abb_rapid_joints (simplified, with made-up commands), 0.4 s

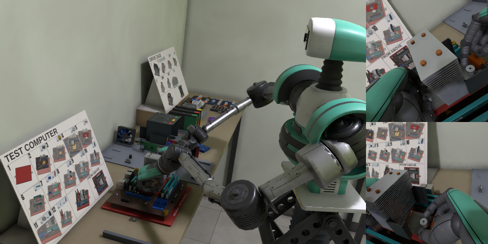R joints 37 70 -67 106 33 -12 92, 490 -198 878, 16 69 -70, 98 -20 2, 10, tips 15 29 124, 15 64 125, 6 43 75, -10 40 66, -22 40 59. L joints 54 13 -73 83 28 -59 54, 517 -95 864, -2 -14 -99, -95 32 -2, 2, tips 17 -35 106, 18 -60 108, 6 -44 68, -9 -40 60, -21 -40 55. Torso joints 320. Base. Camera 435 1057 1565, -1 -94 -35, -99 -3 10
T_ROB_R: MoveAbsJ [37.5,69.9,-67.3,106.3,32.6,-11.5,92.2], v10, fine, tool0;
T_ROB_R: g_MoveTo 9.6;
T_ROB_R: Set_thumb [15.0,29.0,124.1];
T_ROB_R: Set_index [15.5,64.1,125.0];
T_ROB_R: Set_middle [6.5,43.2,74.7];
T_ROB_R: Set_ring [-9.5,40.5,65.6];
T_ROB_R: Set_little [-21.7,39.6,59.0];
T_ROB_L: MoveAbsJ [54.5,13.4,-73.0,82.5,27.8,-59.2,53.8], v10, fine, tool0;
T_ROB_L: g_MoveTo 2.2;
T_ROB_L: Set_thumb [17.0,-34.8,105.9];
T_ROB_L: Set_index [18.0,-60.4,108.1];
T_ROB_L: Set_middle [6.1,-43.6,67.6];
T_ROB_L: Set_ring [-9.4,-40.3,60.0];
T_ROB_L: Set_little [-21.2,-39.6,54.7];
Set_torso [319.9];
Set_base [0.0,0.0,0.0];

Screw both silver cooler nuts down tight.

T_ROB_R: MoveAbsJ [37.4,69.9,-67.3,106.3,32.5,-11.5,92.3], v10, fine, tool0;
T_ROB_R: Set_thumb [15.0,29.5,124.2];
T_ROB_R: Set_index [15.3,63.8,125.9];
T_ROB_R: Set_middle [5.5,43.9,74.1];
T_ROB_R: Set_ring [-9.6,40.5,65.4];
T_ROB_R: Set_little [-21.5,39.7,58.4];
T_ROB_L: MoveAbsJ [58.8,15.7,-75.0,77.1,52.5,-47.5,19.7], v60, fine, tool0;
T_ROB_L: g_MoveTo 0.0;
T_ROB_L: Set_thumb [20.4,-56.2,92.4];
T_ROB_L: Set_index [23.1,-38.2,92.6];
T_ROB_L: Set_middle [6.1,-43.6,63.1];
T_ROB_L: Set_ring [-10.4,-41.3,57.0];
T_ROB_L: Set_little [-21.3,-40.9,51.7];
Set_base [0.2,0.0,0.0];
